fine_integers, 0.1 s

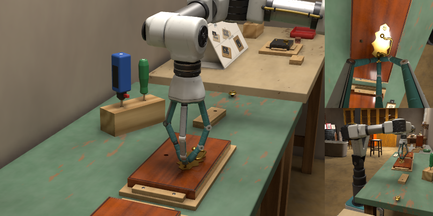R 406 203 899, 0 0 -100, -97 26 0, 7, tips 0 -10 199, 9 5 199, -8 5 199. Base. Camera -45 1257 1428, 41 -85 -33, -90 -44 1
40618,20269,89911,19074,-24915,-47,663,0,-982,19867,858,454,19944,-810,519,19950,0,0,0

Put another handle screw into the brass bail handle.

40588,20237,89738,19071,-24914,-48,0,0,-537,19713,275,81,19736,-309,20,19749,-1,6,0
